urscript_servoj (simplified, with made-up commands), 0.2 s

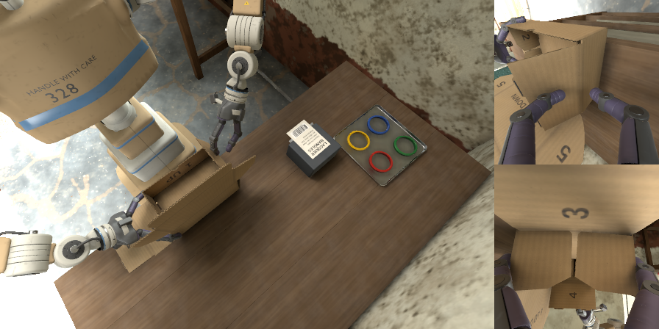R joints 94 39 -121 93 -12 24 -21, 445 -94 860, 7 78 -62, -100 9 -1, 126, tips 0 -87 137, 0 79 142. L joints 102 50 -106 108 -36 10 64, 454 150 932, 25 -64 -72, 7 76 -65, 33, tips 0 26 146, 0 -23 145. Torso joints 447. Base. Camera 733 3 1585, -28 23 -93, 70 71 -3
right: servoj([1.6338, 0.6764, -2.1077, 1.6203, -0.2172, 0.4132, -0.3637])
right: rq_move(0)
right: set_thumb([0.000, -0.087, 0.137])
right: set_index([0.000, 0.079, 0.142])
left: servoj([1.7834, 0.8778, -1.8574, 1.8881, -0.6339, 0.1783, 1.1230])
left: rq_move(188)
left: set_thumb([0.000, 0.026, 0.146])
left: set_index([0.000, -0.023, 0.145])
set_torso([0.447])
set_base([0.000, 0.000, 0.0000])

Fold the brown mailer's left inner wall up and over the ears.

right: servoj([1.6210, 0.6694, -2.1109, 1.6065, -0.2139, 0.4183, -0.3695])
right: set_thumb([0.000, -0.071, 0.145])
right: set_index([0.000, 0.050, 0.151])
left: servoj([1.8507, 0.6983, -1.9000, 1.9023, -0.7203, 0.0414, 1.2371])
left: rq_move(179)
left: set_thumb([0.000, 0.027, 0.146])
left: set_index([0.000, -0.027, 0.146])
set_base([0.000, 0.000, -0.0002])
